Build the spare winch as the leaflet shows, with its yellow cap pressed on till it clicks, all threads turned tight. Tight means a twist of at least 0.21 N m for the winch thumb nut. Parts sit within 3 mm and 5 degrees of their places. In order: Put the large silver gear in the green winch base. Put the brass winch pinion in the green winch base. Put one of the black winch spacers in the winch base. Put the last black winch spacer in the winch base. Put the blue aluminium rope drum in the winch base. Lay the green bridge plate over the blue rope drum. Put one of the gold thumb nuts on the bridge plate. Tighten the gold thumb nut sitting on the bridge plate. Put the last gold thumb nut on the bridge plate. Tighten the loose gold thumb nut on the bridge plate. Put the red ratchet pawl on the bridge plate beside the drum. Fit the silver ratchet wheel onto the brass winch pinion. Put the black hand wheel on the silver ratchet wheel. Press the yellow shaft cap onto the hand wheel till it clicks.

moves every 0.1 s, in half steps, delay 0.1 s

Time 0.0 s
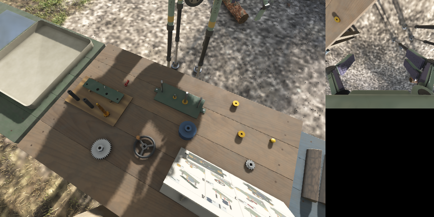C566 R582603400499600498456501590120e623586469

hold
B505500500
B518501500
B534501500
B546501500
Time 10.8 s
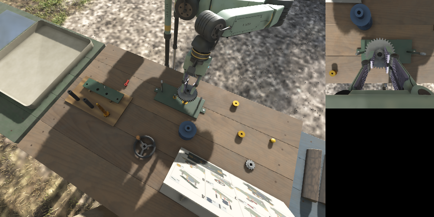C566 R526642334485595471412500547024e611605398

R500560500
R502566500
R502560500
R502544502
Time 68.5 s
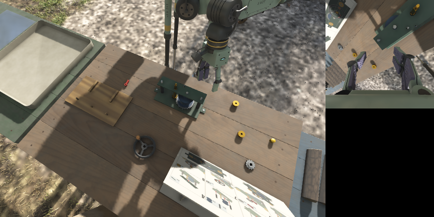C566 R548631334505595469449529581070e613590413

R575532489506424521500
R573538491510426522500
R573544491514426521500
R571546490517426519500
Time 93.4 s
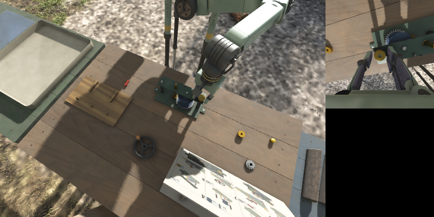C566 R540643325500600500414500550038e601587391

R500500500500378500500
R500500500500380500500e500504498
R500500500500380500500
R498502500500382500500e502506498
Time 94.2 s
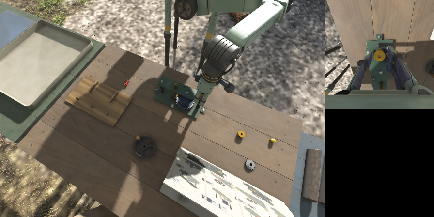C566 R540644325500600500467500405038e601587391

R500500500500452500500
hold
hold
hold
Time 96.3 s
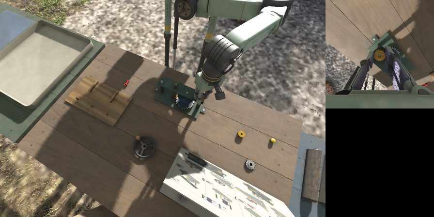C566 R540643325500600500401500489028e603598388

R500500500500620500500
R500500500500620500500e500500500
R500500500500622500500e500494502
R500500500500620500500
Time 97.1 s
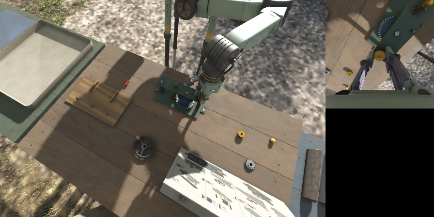C566 R540644325500600500496500600028e603598388

R500500498500622500500
R500500498500620500500e500504498
R500500498500620500500e500490502
R500500498498618500500
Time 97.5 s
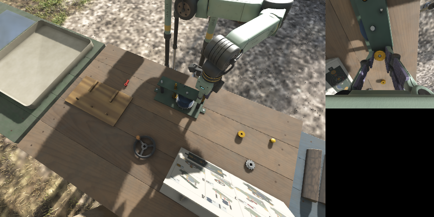C566 R540644325500600500575500566028e603598388

R500500498498622500500e502514498
R500500498500620500500e500496502
R500500498500620500500
R500500498498594500500e500506498
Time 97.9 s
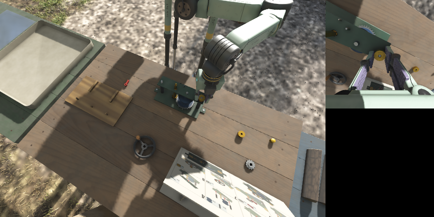C566 R540644325500600500597500475028e603598388

R500500498498550500500
hold
hold
R500500498500498500510
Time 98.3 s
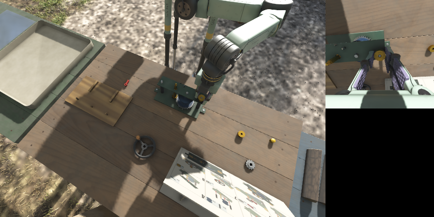C566 R540644325500600500583500445028e603599388

hold
hold
hold
R500500500498492500500
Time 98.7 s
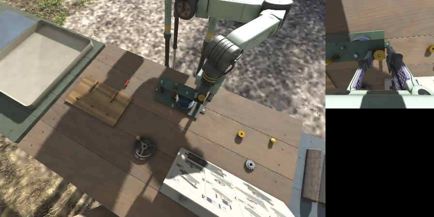C566 R540644325500600500584500445038e603599387

R500500500500452500500
R500500500500408500500
R500500500500386500500
R500500500500382500500
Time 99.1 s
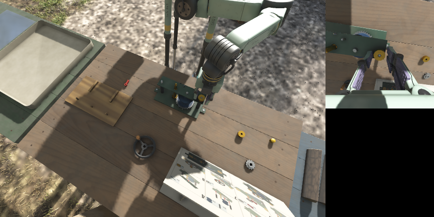C566 R540644325500600500599500487038e603595389

R500500500500382500500
R500500500500382500500e494460513
R500500500500380500500
R500498500500380500500e499488506
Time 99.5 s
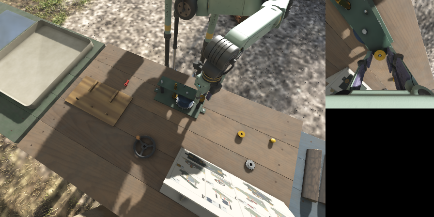C566 R540644325500600500574500567038e601587391

R500498500500380500500
R500500500500382502500e502502500
R500500502500382500500e504504501
R500502500500380500500e502502500
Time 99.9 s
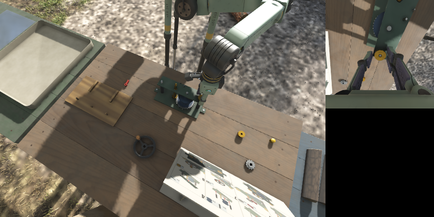C566 R540644325500600500497500600038e602587391

R500500500500382500500e500502500
R500498500500382500500
R500500500500382500500e502504500
R500500500500380500500e502502500
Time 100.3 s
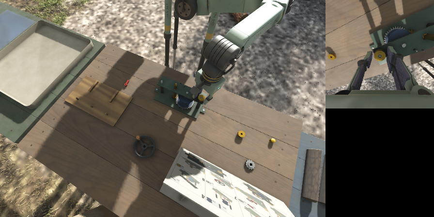C566 R540644325500600500421500562038e601587391

R500502500500382500500e502508498
R500500500500382500500e500500500
R500500500500380500500e500500500
R500500500500382500500e500500500
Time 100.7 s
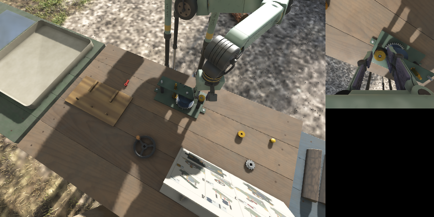C566 R540644325500600500402500479038e601587391

R500500500500382500500e500496502
R500500500500380500500e500504498
R500500500500382500500
R500500500500388500500e502508498
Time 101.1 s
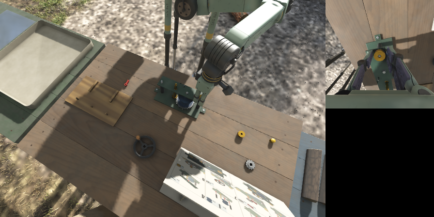C566 R540644325500600500443500418038e602587391

R500498500500430500500e503518494
R500500500500472500500
hold
hold
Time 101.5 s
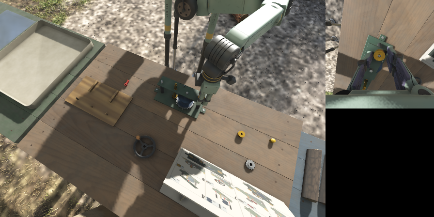C566 R540644325500600500493500400038e602589391

R500500500500502500462
hold
hold
hold
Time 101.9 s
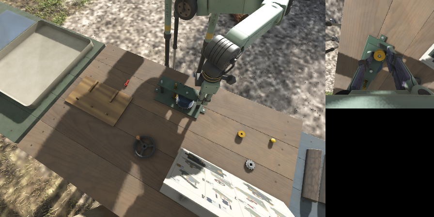C566 R540644325500600500493500400031e602589391

hold
hold
R498500498500508500500
R498500498500548500500
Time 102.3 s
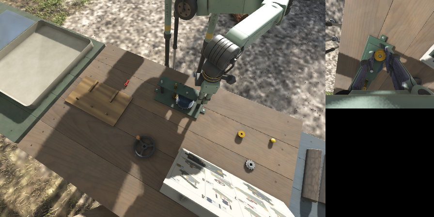C566 R540644326500600500492500400027e602589391

R498500498500592500500
R498500498500612502500
R498500498500616502500
R498500498500618500500
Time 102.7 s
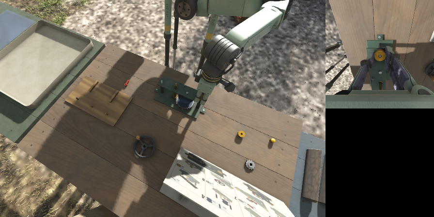C566 R540644325500600500433500425027e603595389

R498500500500618500500
R498500500500622500500e500504498
R498500500500618500500
R498500500500616500500e502504500
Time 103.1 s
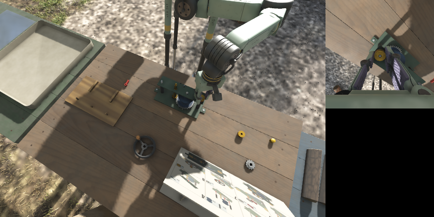C566 R540644325500600500400500502027e603597388

R498500500500620500500e500494502
R500500500500620500500
R500500500500618500500e502510498
R500500500500618500500e500496502
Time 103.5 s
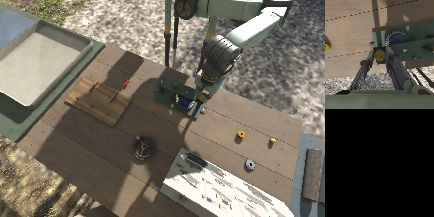C566 R540644325500600500437500577027e603598388

R500500500500616500500
R500500500500616500500e500502500
R500500500500620500500e500492502
R502502500500616500500
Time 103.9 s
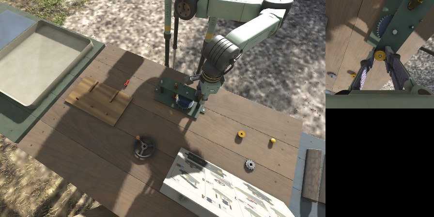C566 R539644325500600500517500599027e603597388

R502502500500620500500e500500500
R502502500500620500500e500494502
R502502500500612500500
R502500498500570498500
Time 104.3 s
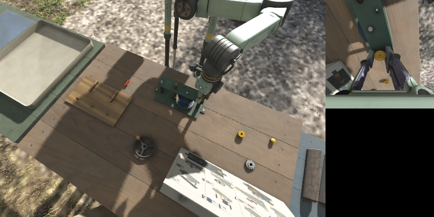C566 R539644325500600500580500560028e603597388

hold
hold
R501500496498502500500
hold
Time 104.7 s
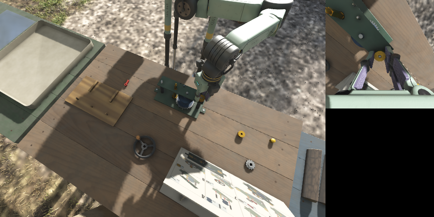C566 R539644326500600501595500532027e603599388

R501500496498500500511
hold
hold
hold
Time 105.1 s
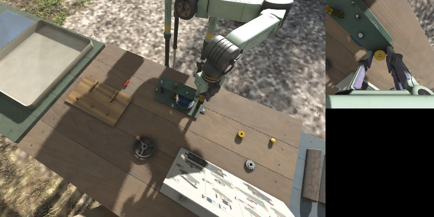C566 R540644325500600500595500532038e603599388

hold
hold
R502486500500500500512
R502466498500498500500
R510444492500484500500
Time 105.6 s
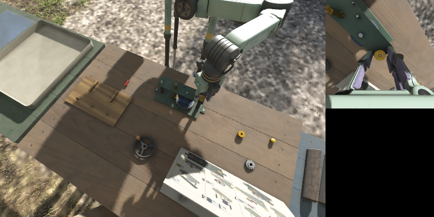C566 R540642325500600500595500532041e603597388

R521432484500468500500
R538454472500446500500
R552486463500428500500
R557512457500418500500
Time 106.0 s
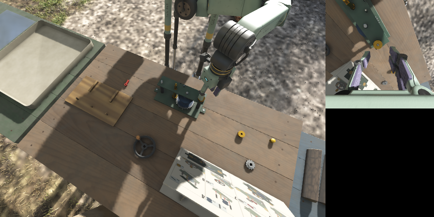C566 R544631322500600500585500553050e601592388

R557522457500418500500
R557528457500418500500
R557530457498420500500
R557532457498418500500
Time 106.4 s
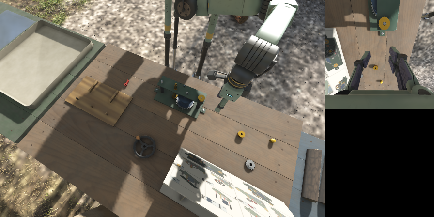C566 R558636312500600501533500594050e601591389

R554534459500420498500
R557536457500418498500
R557538457498418500500
R554538459498420500500
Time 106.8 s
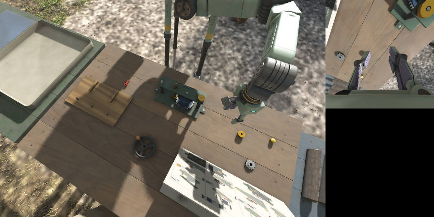C566 R570643303500600501474499597050e600593386

R554542459498420500500
R552548461498424498500
R545552465498434498500
R531546475500454500500
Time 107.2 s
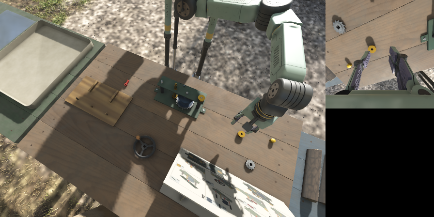C566 R580651295500600500430500572050e599596383

R517536487500476500500
R505518497498492500500
hold
hold
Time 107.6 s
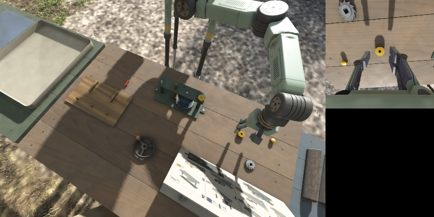C566 R584659292500600500416500554050e598600381

R500500500
R500504500
R500516500
R500530500500502500500
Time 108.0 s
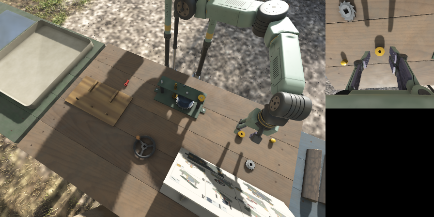C566 R584660292500600500416500554050e599600381

R500534500
R500530500
R500518502
R500508502
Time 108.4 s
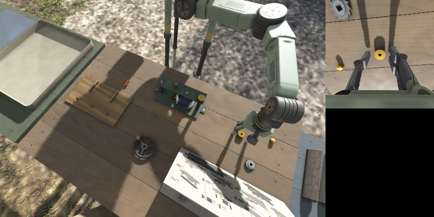C566 R584666292500600500416500555050e599603381

hold
hold
R500500500500500500460
R500500500500500500460
R500500500500500500460
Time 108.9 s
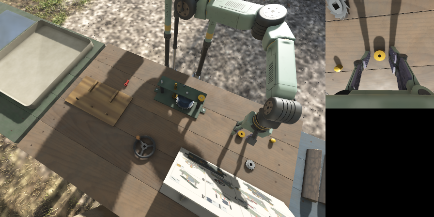C566 R584667292500600500416500555048e599603381

R500500500500500500460
R500498500500500500462
hold
hold
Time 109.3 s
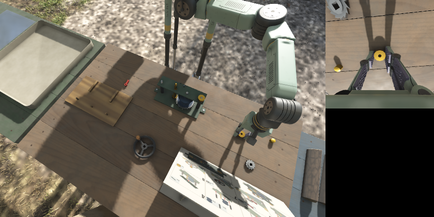C566 R584667292500600500416500555028e599603381

hold
R500498500
R500484500
R495464503498498500500
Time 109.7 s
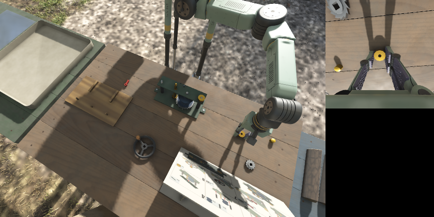C566 R584666292500600500416500555028e599603381

R475438514494486499500
R452420528488474498500
R431418542482462499500
R415426554477454502500
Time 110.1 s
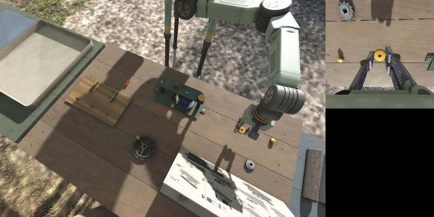C566 R577652296502600493410505543028e602592389

R406434558477450506500e522462557
R402438559476448510500e521488542
R399442561477446514500e515496529
R397448563481444517500e506498513
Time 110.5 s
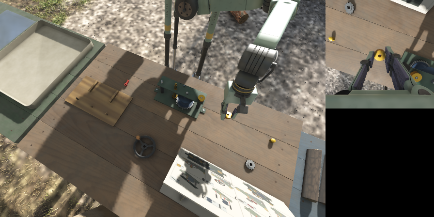C566 R557639308504597476400505507028e606587399

R395456564486444520500e498500498
R395466564494446523500e489496484
R390474567502444525500e480502464
R388480571510442524500e468492454
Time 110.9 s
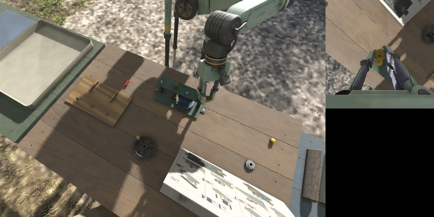C566 R536630322502595468406490467028e604586396

R388486569516442521500e453482443
R390490569523440516500e441486430
R389496571530440514500e430480428
R394504568533444510500e425488430
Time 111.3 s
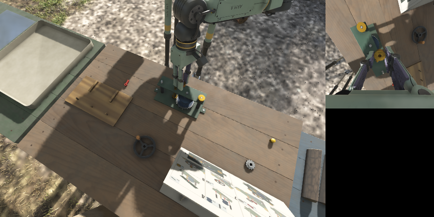C566 R515627335500598478427485434028e596583386

R408522559530450505500e433506433
R431544544522462502500e450518448
R463550524512478502500
R486542510
